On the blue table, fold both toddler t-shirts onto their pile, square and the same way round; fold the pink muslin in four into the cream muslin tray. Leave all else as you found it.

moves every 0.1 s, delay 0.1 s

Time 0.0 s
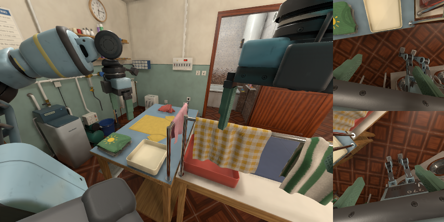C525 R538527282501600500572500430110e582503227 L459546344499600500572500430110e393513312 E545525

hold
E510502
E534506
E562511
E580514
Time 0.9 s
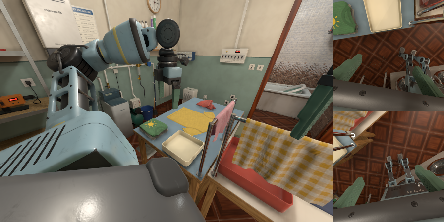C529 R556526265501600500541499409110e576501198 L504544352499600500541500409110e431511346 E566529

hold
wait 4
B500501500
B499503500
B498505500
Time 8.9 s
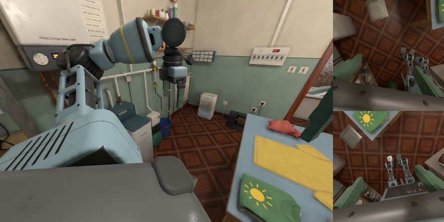C529 R556526265501600500540500408110e575501198 L506544352499600500540500409110e433511349 E567529

B499525477
B499526475
B499528473
B499529471
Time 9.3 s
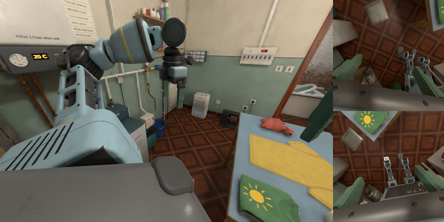C529 R556526265501600500540500408110e575501198 L506544352499600500540500408110e433511349 E567529

B499531470
B498532469
B498534468
B499535467
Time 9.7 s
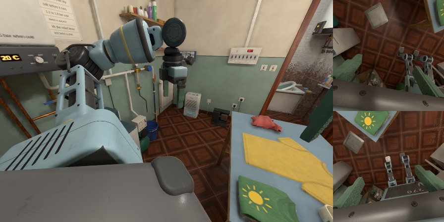C529 R556526265501600500540500408110e575501198 L506544352499600500540500408110e433511349 E567529

B499536465
B499537464
B499538464
B499539463
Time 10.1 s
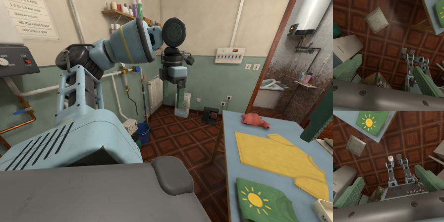C529 R556526265501600500540500408110e575501198 L506544352499600500540500409110e433511350 E567529

B499539462
B499540461
B499540461
B499541461
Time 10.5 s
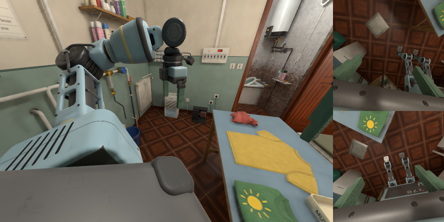C529 R556526265501600500540500408110e575501198 L506544352499600500540500408110e433511350 E567529

B498541461
B498541460
B499541460
B499541461
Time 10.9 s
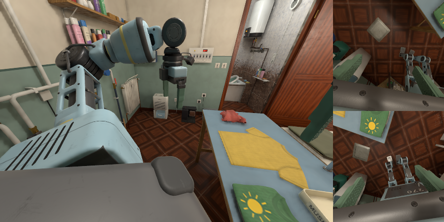C529 R556526265501600500540500408110e575501198 L506544352499600500540500408110e434511350 E567529

B499541461
B499541461
B499540461
B499539462
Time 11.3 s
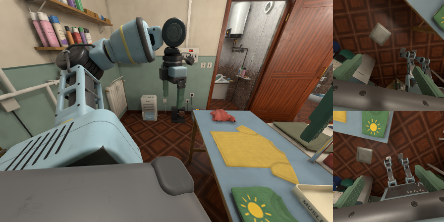C529 R556526265501600500540500408110e575501198 L506544352499600500540500408110e433511350 E567529

B499538463
B499538464
B498537465
B498536465
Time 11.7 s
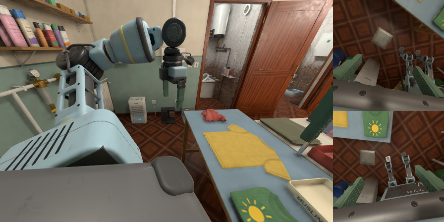C529 R556526265501600500540500408110e575501198 L506544352499600500540500408110e433511349 E567529

B499535466
B499534468
B499532469
B499531470
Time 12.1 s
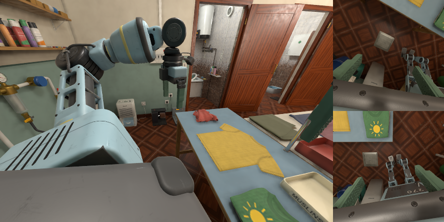C529 R556526265501600500540500408110e575501198 L506544352499600500540500408110e433511349 E567529

B499529472
B499527474
B499526475
B499525476
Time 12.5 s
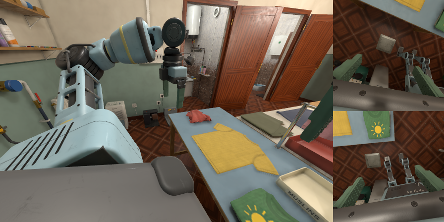C529 R556526265501600500540499408110e576501197 L506544352499600500540500408110e432511347 E567529

B499523478
B499520480
B499518482
B499517484
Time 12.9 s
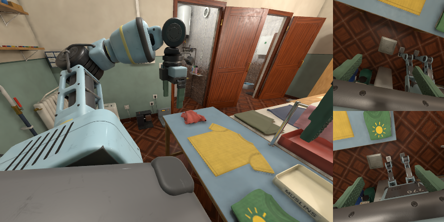C529 R556526265501600500540499408110e576501197 L506544352499600500540500408110e433511347 E567529

B499515486
B499513488
B499510490
B500508492
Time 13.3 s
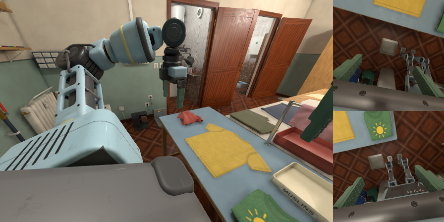C529 R556526265501600500540499408110e576501197 L506544352499600500540500408110e433511347 E567529

B500506494
B500504496
hold
B500502500
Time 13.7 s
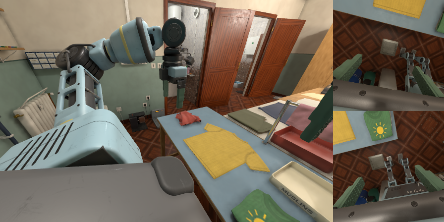C529 R556526265501600500540499408110e576501197 L506544352499600500540500409110e432511347 E567529

B501504500
B502506500
B504509500
B505513500
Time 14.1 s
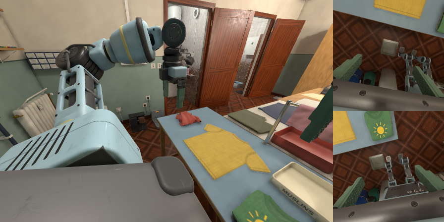C529 R556526265501600500540500408110e576501198 L506544352499600500540500408110e432511348 E567529

B506516500
B507519500
B508521500
B508523500
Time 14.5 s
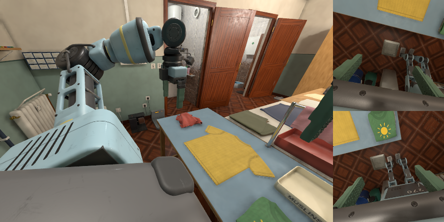C529 R556526265501600500540500408110e576501198 L506544352499600500540500408110e432511347 E567529

B509526500
B510528500
B511530500
B512532500
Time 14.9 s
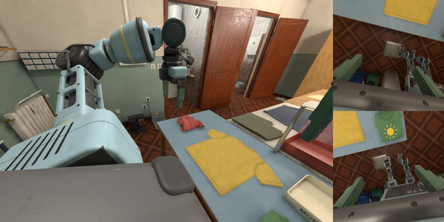C529 R556526265501600500540500408110e576501199 L506544352499600500540500408110e432511349 E567529

B513534500
B513536500
B513537500
B514538500
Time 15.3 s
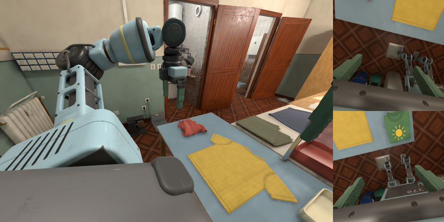C529 R556526265501600500540500408110e576501200 L506544352499600500540500409110e432511349 E567529

B514538500
B515539499
B515540499
B515540500
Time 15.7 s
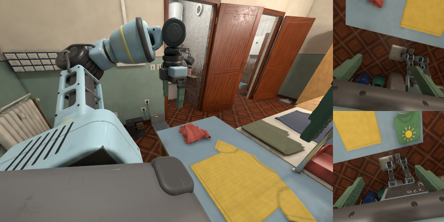C529 R556526265501600500540500408110e576501200 L506544352499600500540500408110e432511350 E567529

B514540500
B514540500
B514540500
B514539500
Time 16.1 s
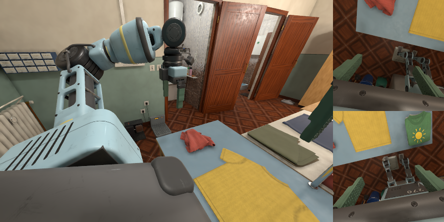C529 R556526265501600500540500408110e576501200 L506544352499600500540500408110e432511349 E567529

B514538500
B514536500
B513535500
B512534500
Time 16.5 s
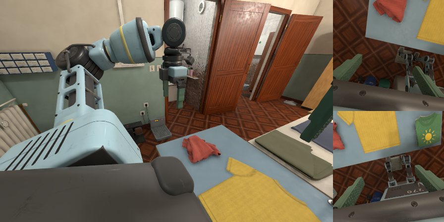C529 R556526265501600500540499408110e576501197 L506544352499600500540500408110e432511347 E567529

B512532500
B511530500
B510528500
B509525500
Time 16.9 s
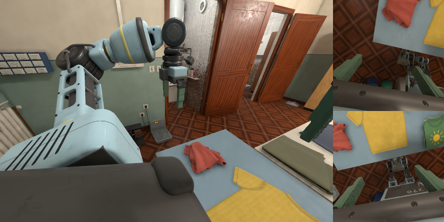C529 R556526265501600500540499408110e576501199 L506544352499600500540500408110e432511348 E567529

B509523500
B508521500
B507518500
B505515500
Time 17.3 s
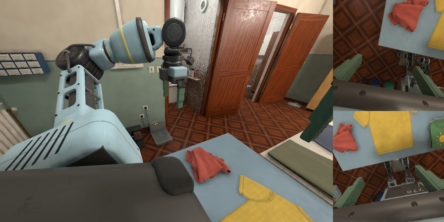C529 R556526265501600500540499408110e576501197 L506544352499600500540500408110e432511347 E567529

B504512500
B503509500
B503507500
hold
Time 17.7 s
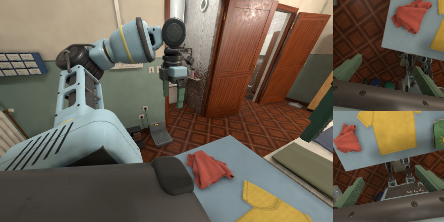C529 R556526265501600500540499408110e576501198 L506544352499600500540500408110e432511347 E567529

hold
hold
hold
hold
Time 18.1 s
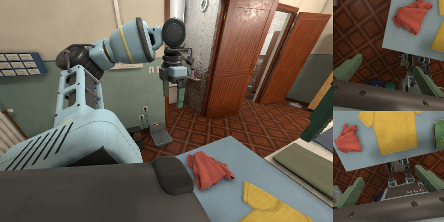C529 R556526265501600500540500408110e576501198 L506544352499600500540500408110e432511347 E567529

hold
hold
hold
E498501
E486507
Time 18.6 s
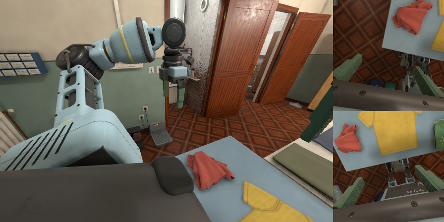C529 R556526265501600500540500409110e576501197 L506544352499600500540500409110e432511347 E567529

E470515
E462519
E470515
hold
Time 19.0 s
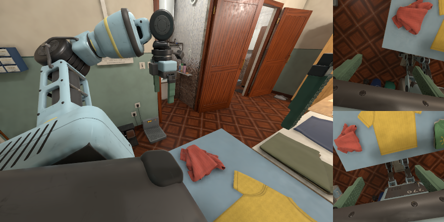C532 R552525271501600500550499414110e579500206 L492543352499600500550500414110e419510339 E560532

hold
hold
hold
hold
hold
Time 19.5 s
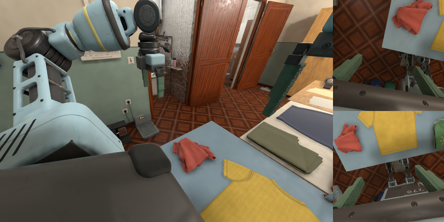C533 R550524273501600500554499416110e580500209 L487542351499600500554500416110e415510336 E558533

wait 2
R498501501501501502500
R496502503501502504500
R495503504502503505500
R494504505503505507500e504502497
R492504505503506509500e505502495
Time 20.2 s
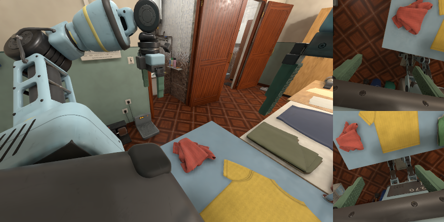C533 R548525274495600502551505414110e581501209 L487542351499600500554500416110e415510336 E558533

R489503506503507511500e506504496
R487503508504509514500e508506497
R487502510504510516500e510508495
R486501510503512518500e510509495
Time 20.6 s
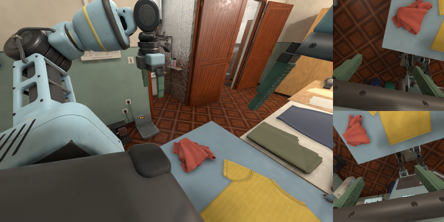C533 R544527278478597509538517409110e584503207 L487542351499600500554500416110e415510336 E558533

R485498511503513520500e510509494
R484496512502515521500e511511494
R484493512501516523500e512512493
R486490513500518526500e513513492
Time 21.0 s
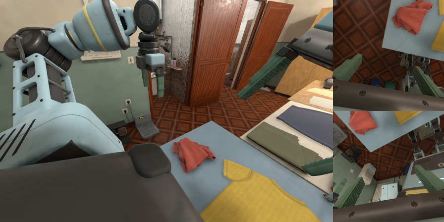C533 R538526282456588518516527405110e587506205 L487542351499600500554500416110e415510336 E558533

R488487515498519529500e513514491
R491483516497520531500e512512491
R495481516495521532500e513515490
R501478517493522534500e513516490
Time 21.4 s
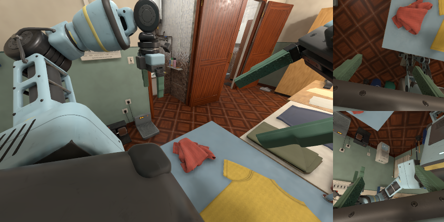C533 R532521288431565533478524405110e593512202 L487542351499600500554500416110e415510336 E558533

R508477519491522536500e513518489
R515476520490522538500e512517489
R523477520489522539500e512518488
R531479520487522541500e512520487
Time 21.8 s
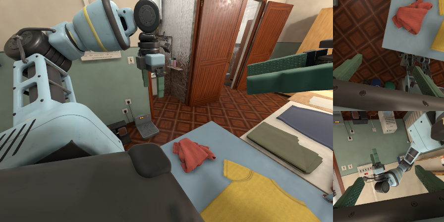C533 R536510297420525554441484421110e599520196 L487542351499600500554500416110e415510336 E558533

R539483520486522542500e511519487
R547489520485522543500
R554495519485522544500
R560505516485522546500
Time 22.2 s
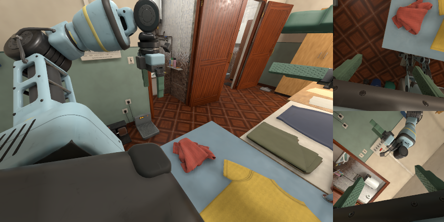C533 R554504306436493577446432449110e604529190 L487542351499600500554500416110e415510336 E558533

R564513513485522546500
R567522509484522546500
R568532504485522545500
R568541498486523544500
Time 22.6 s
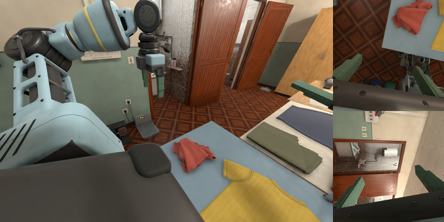C533 R578509310470482593487404477110e606535185 L487543351499600500554500416110e415510336 E558533

R565550493486523544500
R561556487487523543500e503514485
R556562481487524541500
R549565475488525538500
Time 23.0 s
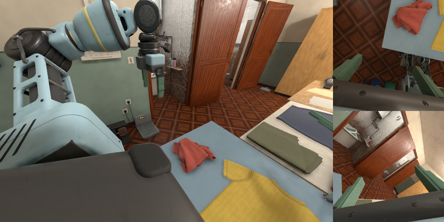C533 R606529308511496599546412491110e608543178 L487543351499600500554500416110e415510336 E558533

R542568469488525537500e502516484
R535568465488525535500e501511485
R528566461488525532500e500510486
R521563459488525530500e500511487
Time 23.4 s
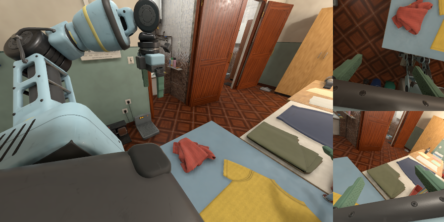C533 R626561293542532585584451477110e609550169 L487542351499600500554500416110e415510336 E558533

R516560457489524528500e499511488
R511554457489524526500e499509489
R507546457489523523500
R501545458489522522500
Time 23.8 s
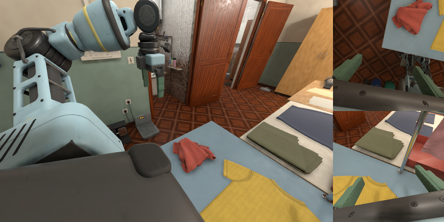C533 R632586275549563560585481451110e608555164 L487543351499600500554500416110e415510336 E558533

R499536461490520520500
R496530464491519519500
R495525468492517516500
R494521472492515514500
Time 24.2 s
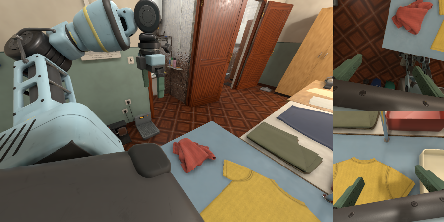C533 R631601258542583537570496429110e608558161 L487543351499600500554500416110e415510336 E558533

R494516476493512512500
R494512480495510510500
R495509485496508508500
R496506489496506506500
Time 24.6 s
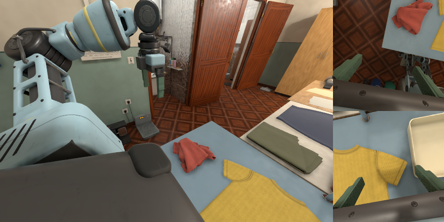C533 R629608248532592523557500418110e608559159 L487543351499600500554500416110e415510336 E558533

R497503493497503503500
R498502498499501501500
hold
R500500500
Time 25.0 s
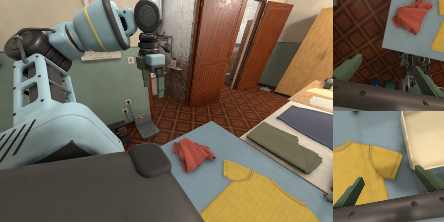C533 R628609246529594518554500416110e608559159 L487543351499600500554500416110e415510336 E558533

hold
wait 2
L501501501500499499500
L502502501499498498500
L504504502499498496500
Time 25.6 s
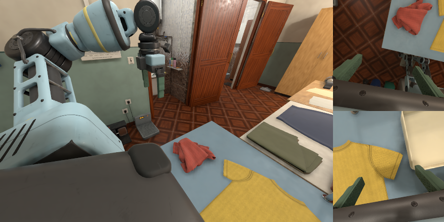C533 R628609246529594518554500416110e608559159 L487543352500600500555500416110e415510336 E558533

L505505503499497495500
L507506504498496494500e497516507
L509507504498495492500e498520509
L512509504497494491500e497522509
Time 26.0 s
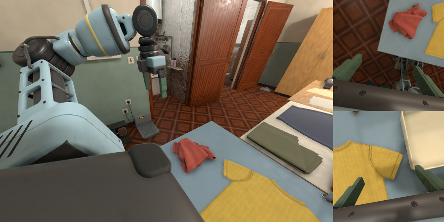C533 R628609246529594518554500416110e608559159 L490545353508600498558493419110e414514338 E558533

L514509504496493490500e498524509
L517510504496493488500e500526510
L521510503495492487500e502531512
L524508502494492487500e505532513
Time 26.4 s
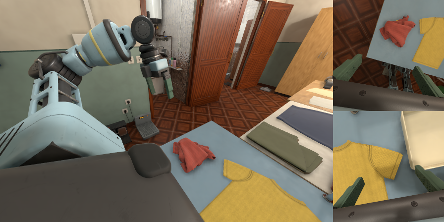C533 R628609246529594519554500416110e608559159 L497550355527596493565477428110e414528343 E558533

L528509500493492486500e508534513
L531506498492492485500e511536513
L535505496490493485500e515537513
L539502493489493485500e519536514
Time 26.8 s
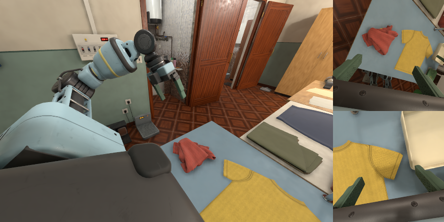C533 R628609246529594518554500416110e608559159 L511553354548587487565454440110e418543349 E558533

L542500490488493485500
L543500486488495487500
L543511482487498492500
L543522476486502497500e539531509
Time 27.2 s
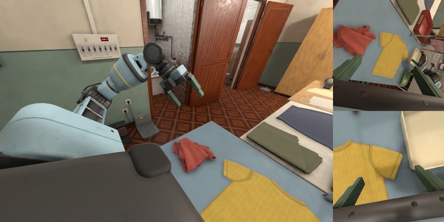C533 R628609246529594518554500416110e608559159 L529555349563573476560434455110e431559354 E558533

L544530469486505501500e542530506
L544531462488506504500e547527504
L544530455490508505500e550523502
L542528448492509506500e553519499
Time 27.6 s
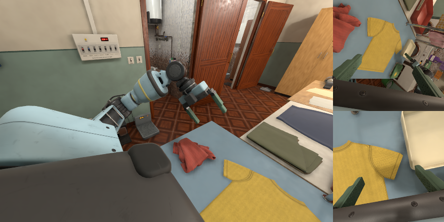C533 R628609246529594518554500416110e608559159 L545566336558570460559429462110e446568356 E558533

L540524442494510506500e555515496
L537521438497510506500e556509492
L533520434499511507500e556506489
L528518432501511507500e556501486
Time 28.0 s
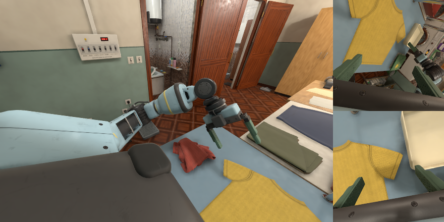C533 R628609246529594518554500416110e608559159 L564578307542573446560433457110e475575353 E558533

L522518432503511507500e553498484
L517516433504511506500e551494482
L512517435506511505500e548491479
L507517438508510504500e545489477
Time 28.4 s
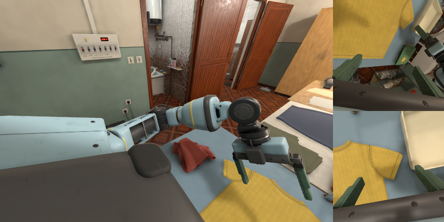C533 R628609246529594518554500416110e607559159 L572585282527578444559440445110e493573347 E558533

L503517442510510504500e542486476
L499519447510509504500e539485475
L497518453511508503500e535484474
L495518459511508501500e531485474
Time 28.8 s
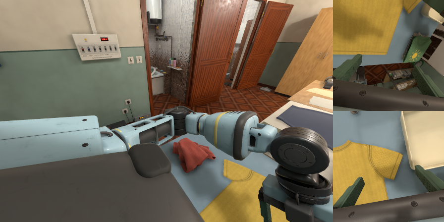C533 R628609246529594518554500416110e607559159 L573594255514588455552455428110e515566334 E558533

L494518464511508501500e527485475
L493518469511507500500e524484475
L493517474511505500500e520485477
L493516479510505499500e517487479
